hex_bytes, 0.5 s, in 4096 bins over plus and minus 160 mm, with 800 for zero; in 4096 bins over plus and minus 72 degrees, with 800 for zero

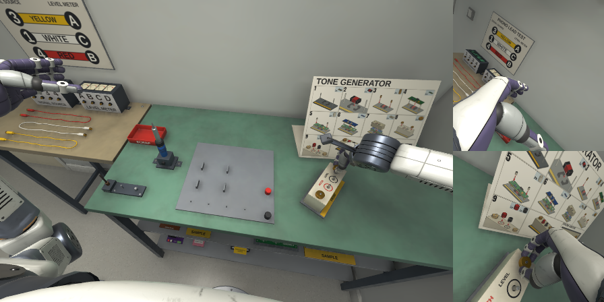R 374 520 369, 0 100 1, 52 -1 86, 15, tips 15 32 124, 24 62 125, 4 62 124, -10 43 55, -22 42 50. L -335 200 373, 67 33 67, 69 6 -72, 96, tips 15 12 123, 21 -106 124, 4 -106 125, -13 -107 122, -28 -104 102. Base. Camera 1447, 0 76 65, 100 0 0

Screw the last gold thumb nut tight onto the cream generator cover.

800800800800800800FF1800800800800800800800800800800800800800800800800800800800800800000800800800800800800800800800800800800800800800800800800
